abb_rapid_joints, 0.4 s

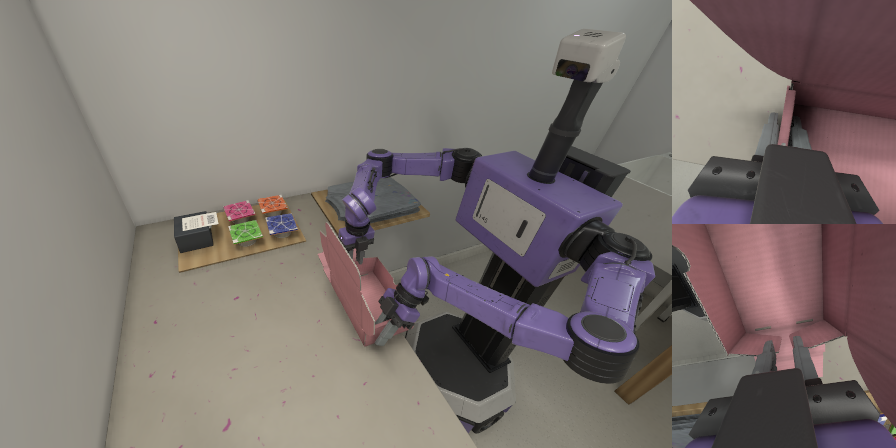R joints 83 38 100 94 -55 -119 6, 526 -142 895, 0 0 -100, 100 0 0, 27. L joints 91 32 76 106 -101 -91 108, 562 90 844, 56 11 -82, 0 -99 -13, 19. Torso joints 675. Base. Camera 864 459 1562, -33 -72 -61, -92 39 3
T_ROB_R: MoveAbsJ [83.3,37.5,100.2,94.0,-54.6,-119.0,5.9], vmax, fine, tool0;
T_ROB_R: g_MoveTo 27.0;
T_ROB_L: MoveAbsJ [91.4,31.6,76.1,105.6,-100.8,-91.4,107.5], vmax, fine, tool0;
T_ROB_L: g_MoveTo 18.6;
Set_torso [675.0];
Set_base [0.0,0.0,0.0];

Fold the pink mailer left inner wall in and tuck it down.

T_ROB_R: MoveAbsJ [83.3,37.1,100.2,93.0,-54.5,-119.1,5.5], vmax, fine, tool0;
T_ROB_R: g_MoveTo 27.2;
T_ROB_L: MoveAbsJ [90.1,30.8,74.8,104.5,-103.2,-90.8,108.0], vmax, fine, tool0;
T_ROB_L: g_MoveTo 15.4;
Set_torso [673.8];
Set_base [-0.1,0.0,0.0];
